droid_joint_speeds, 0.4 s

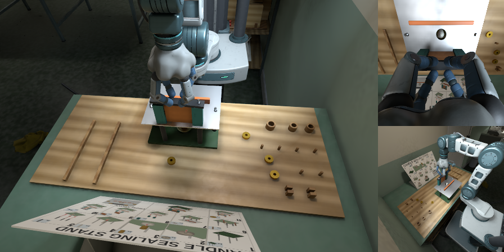R joints 12 -7 -10 108 1 81 -47, 501 -57 1081, 0 0 -100, 75 66 0, 25, tips 0 -22 156, 22 0 156, 0 22 156, -23 0 156. Torso joints 574. Base. Camera 927 31 1500, -61 -9 -78, -7 100 -6

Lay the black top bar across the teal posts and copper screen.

[-0.01, -0.01, -0.03, 0.01, 0.04, 0.01, 0.00, 0.94, 0.000, 0.000, 0.000, 0.000, 0.000, 0.000, 0.000, 0.000, 0.000, 0.000, 0.000, 0.000, 0.000, 0.000, 0.000, 0.000]
